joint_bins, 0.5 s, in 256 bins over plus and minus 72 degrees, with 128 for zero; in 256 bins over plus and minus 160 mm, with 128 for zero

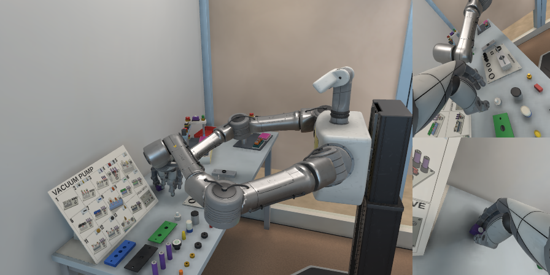R joints 86 15 -89 56 57 -74 95, 830 -1 804, 0 0 -100, 89 -46 0, 20, tips 16 33 134, 26 69 135, 7 69 135, -11 43 72. L joints 69 64 -51 99 112 -71 -36, 645 219 932, 0 0 -100, -11 99 0, 37, tips 14 -24 134, 26 -77 135, 7 -78 135, -11 -43 71. Torso joints 595. Base. Camera 145 1240 1583, 31 -88 -36, -95 -31 -5

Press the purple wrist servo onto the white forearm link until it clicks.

128 128 128 128 128 128 128 0 130 150 119 127 117 124 127 118 123 128 128 126 128 128 128 128 128 128 128 91 128 128 128 128 128 128 128 128 128 128 128 128 128 128 128 128
